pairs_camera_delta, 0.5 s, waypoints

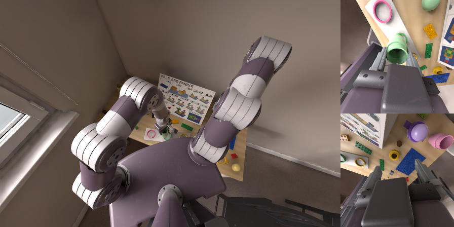R 334 -40 802, 0 47 88, 95 -28 15, 94. L -41 108 816, 0 47 88, 78 -55 29, 54. Base. Camera 936, 0 -46 -89

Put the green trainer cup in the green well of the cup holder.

R: position x=-2 y=+1 z=-2 rotation rx=+0.2 ry=+0.1 rz=+0.0 | L: position x=-2 y=+2 z=+0 rotation rx=+0.1 ry=+0.1 rz=-0.1 grip=-10 | base forward=+1 left=-17 turn_left=+1.8
